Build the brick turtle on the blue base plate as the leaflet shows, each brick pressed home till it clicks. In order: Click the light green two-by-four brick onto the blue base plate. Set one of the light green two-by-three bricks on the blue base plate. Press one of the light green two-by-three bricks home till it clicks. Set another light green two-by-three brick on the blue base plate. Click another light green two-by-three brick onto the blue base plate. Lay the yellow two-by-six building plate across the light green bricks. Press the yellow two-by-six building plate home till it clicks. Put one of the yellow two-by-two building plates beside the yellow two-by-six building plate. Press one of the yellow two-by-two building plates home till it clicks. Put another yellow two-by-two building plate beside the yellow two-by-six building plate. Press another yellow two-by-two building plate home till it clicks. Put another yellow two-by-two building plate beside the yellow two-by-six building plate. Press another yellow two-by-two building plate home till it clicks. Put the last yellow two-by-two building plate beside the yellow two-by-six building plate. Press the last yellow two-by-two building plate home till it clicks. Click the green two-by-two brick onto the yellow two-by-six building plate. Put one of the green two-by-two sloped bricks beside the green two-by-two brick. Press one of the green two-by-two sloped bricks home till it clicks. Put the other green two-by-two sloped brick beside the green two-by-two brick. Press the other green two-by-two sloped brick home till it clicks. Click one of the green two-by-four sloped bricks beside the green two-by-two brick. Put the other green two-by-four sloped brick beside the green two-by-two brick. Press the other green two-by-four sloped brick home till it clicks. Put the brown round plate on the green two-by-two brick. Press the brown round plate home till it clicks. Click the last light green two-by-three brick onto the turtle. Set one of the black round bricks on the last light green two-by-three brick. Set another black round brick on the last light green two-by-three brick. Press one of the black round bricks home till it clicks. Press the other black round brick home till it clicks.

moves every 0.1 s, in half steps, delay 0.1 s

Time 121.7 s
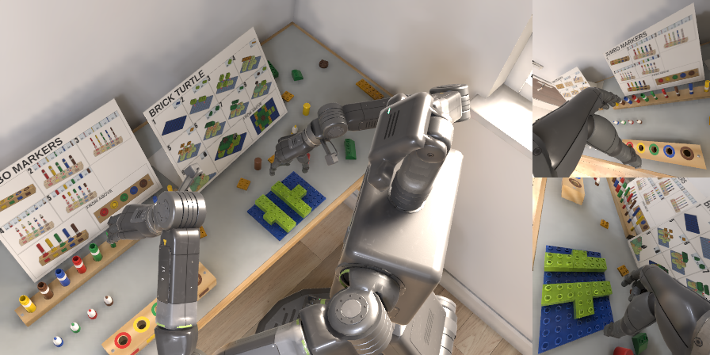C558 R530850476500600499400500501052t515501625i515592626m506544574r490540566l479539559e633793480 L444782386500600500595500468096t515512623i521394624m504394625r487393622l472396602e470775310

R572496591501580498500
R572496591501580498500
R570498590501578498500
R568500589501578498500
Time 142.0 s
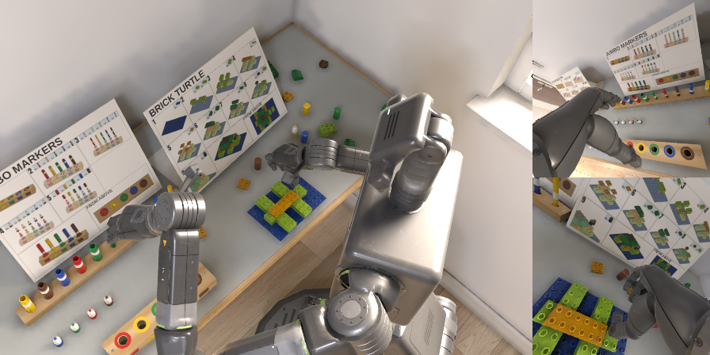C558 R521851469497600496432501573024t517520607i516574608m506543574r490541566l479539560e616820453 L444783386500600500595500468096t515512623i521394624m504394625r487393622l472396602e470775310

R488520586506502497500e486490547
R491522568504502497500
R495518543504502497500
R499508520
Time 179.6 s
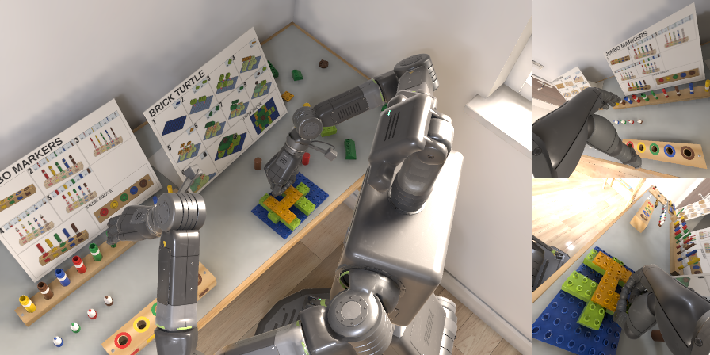C558 R523860461506600498430503429000t518538602i520551601m507543567r490540560l479540554e605785503 L444783385500600500595500468096t515512623i521394624m504394625r487393622l472396602e470775310

R507466504t499491504i497513506m499500506r500501505l500499505
R502454501i498510503m500500505
R500468496t500496500r500501503
R500486496t500498500m500500502r500500502l500500502
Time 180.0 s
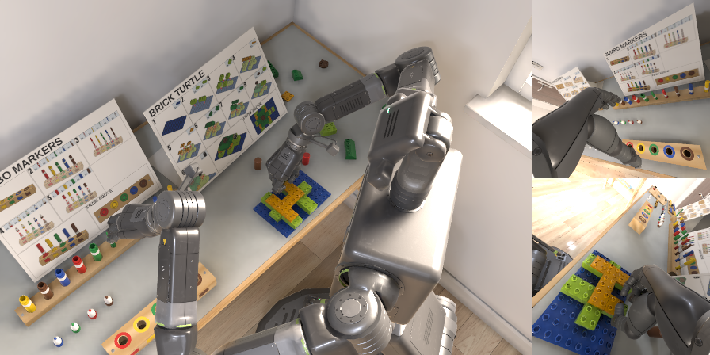C558 R525854462506600499430503429008t517530606i518564607m506543573r490541564l479539558e606780505 L444782386500600500595500468096t515512623i521394624m504394625r487393622l472396602e470775310

hold
hold
hold
R506494501500514500500t499494500i499506500
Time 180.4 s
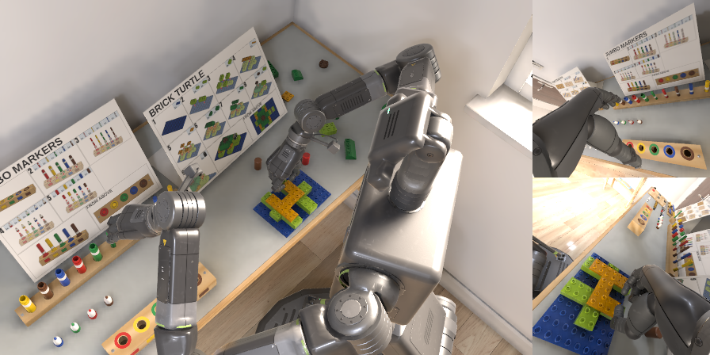C558 R525853462506600499430503428010t518529606i518565608m506543574r490541566l479539560e606780506 L444783386500600500595500468096t515512623i521394624m504394625r487393622l472396602e470775310

R512488504502530501500t499490501i499511500
R524486506502544501500t499490501e532448508
R534486509501550503500t499494500e537438506
R538488514501544503500e529432509
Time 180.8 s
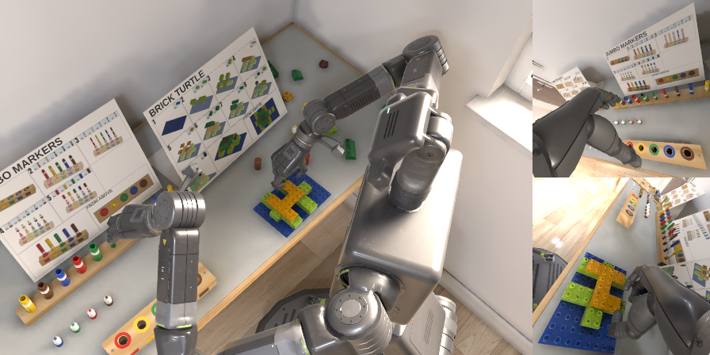C558 R529851464505600498414503450026t516519607i516575608m506543574r490541566l479539560e611770507 L444782386500600500595500468096t515512623i521394624m504394625r487393622l472396602e470775310

R531490514501530503500e510436512
R525492513500520500500e507450508
R525492513500518500500e517466498
R526494511500518500500e542494481
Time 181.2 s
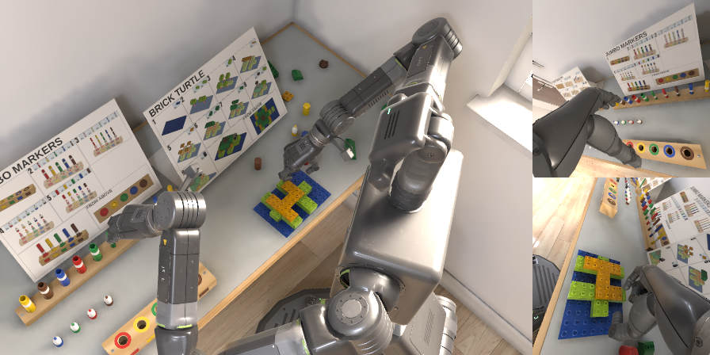C558 R534850467503600497406502465026t516518606i516576608m506543574r490541566l479539560e614760508 L444782386500600500595500468096t515512623i521394624m504394625r487393622l472396602e470775310

R528494515500518500500e564514466
R527494517502518501500
R532492521502520501500e578528444
R541490542503528499500e603544410
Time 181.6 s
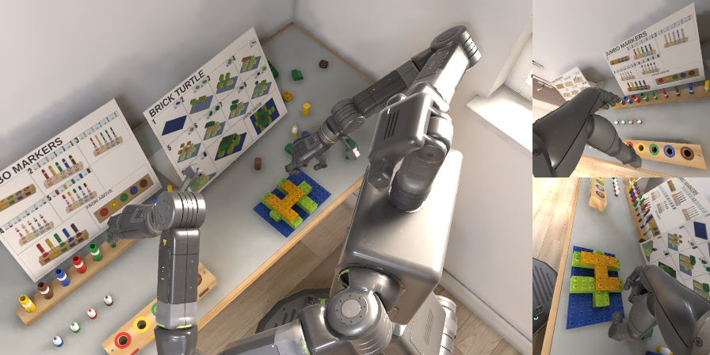C558 R540849470502600497402501478026t516518606i516576608m506543574r490541566l479539560e627763500 L444782386500600500595500468096t515512623i521394624m504394625r487393622l472396602e470775310

R552488564503536499500e616558376
R559490584502540501500e602554369
R554492602502540501500e568554386
R542494616502540501500e531566408
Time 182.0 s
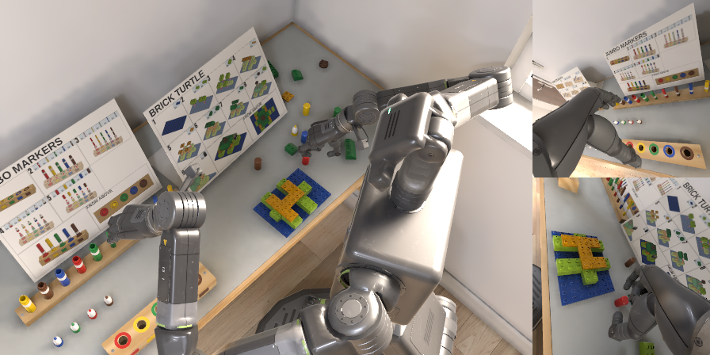C558 R551847487501600498400501504026t516518606i516576608m506543574r490541566l479539560e647774476 L444782386500600500595500468096t515512623i521394624m504394625r487393622l472396602e470775310

R527500623503538499500e499588429
R512504626503536499500e472598455
R497508628503534499500e455576499
R484510623501532498500e448544538
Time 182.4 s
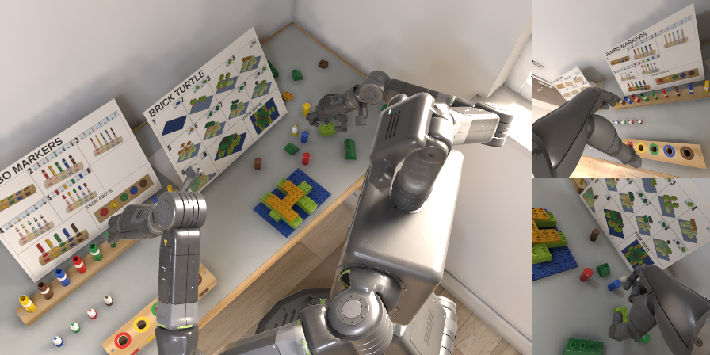C558 R555848512500600498404501529026t516518606i516576608m506543574r490541566l479539560e643791467 L444782386500600500595500468096t515512623i521394624m504394625r487393622l472396602e470775310

R470510624503530499500
R454514620503528499500
R439518610503528499500
R427520597504526500500
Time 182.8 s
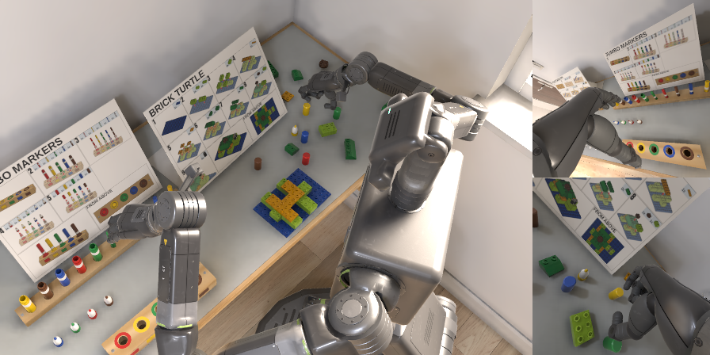C558 R547851536500600498412501548026t516518606i516576608m506543574r490541566l479539560e630796480 L444782386500600500595500468096t515512623i521394624m504394625r487393622l472396602e470775310

R420520582504524500500
R421518562504520500500
R429514544503516499500
R451508524503510499500
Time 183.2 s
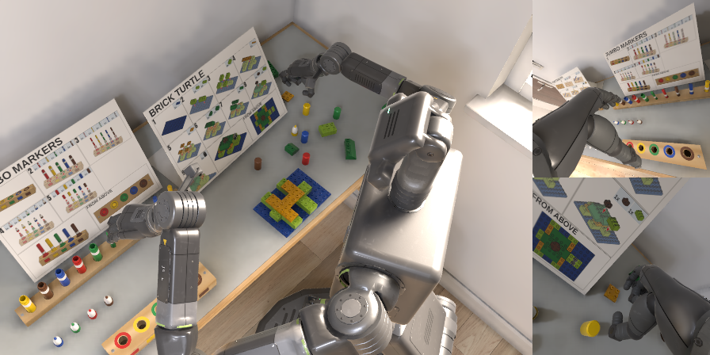C558 R532855550500600499420501560026t516518606i516576608m506543574r490541566l479539560e613800489 L444783386500600500595500468096t515512623i521394624m504394625r487393622l472396602e470775310

R475502509
hold
hold
hold
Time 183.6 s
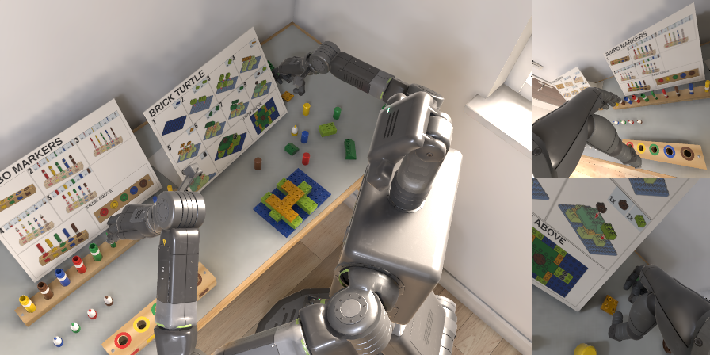C558 R529856551501600500421501562026t516518606i516576608m506543574r490541566l479539560e610800490 L444783386500600500595500468096t515512623i521394624m504394625r487393622l472396602e470775310

R501530498
R500560500500498500500
R501564498500498500500
R498538499
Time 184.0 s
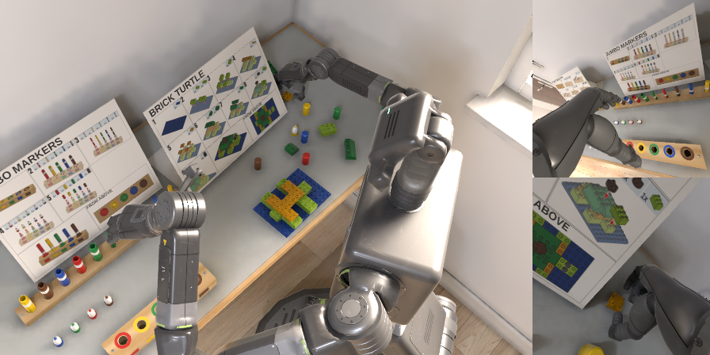C558 R529865551500600500421501561026t516518606i516576608m506543574r490541566l479539560e608803489 L444783386500600500595500468096t515512623i521394624m504394625r487393622l472396602e470775310

R499516497
R499504497
hold
hold
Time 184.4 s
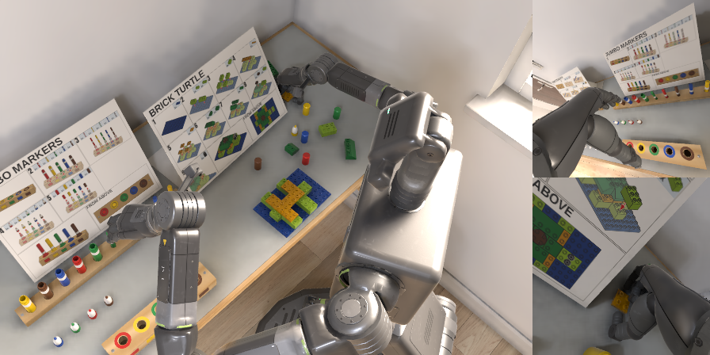C558 R529867551500600500421500561026t516518606i517576607m506543574r490541566l479539560e607804488 L444782386500600500595500468096t515512623i521394624m504394625r487393622l472396602e470775310

hold
Rt501505500i500495500
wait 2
Ri500496501
Ri500496501
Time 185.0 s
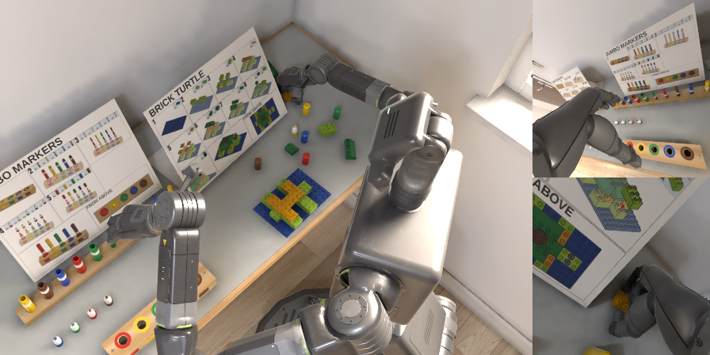C558 R529867551500600500421500561020t517523606i517571607m506543574r490541566l479539560e607804488 L444783386500600500595500468096t515512623i521394624m504394625r487393622l472396602e470775310

R501498498t500499500i501496501
Rt499496500i500495500
Ri500495500
Ri500495500
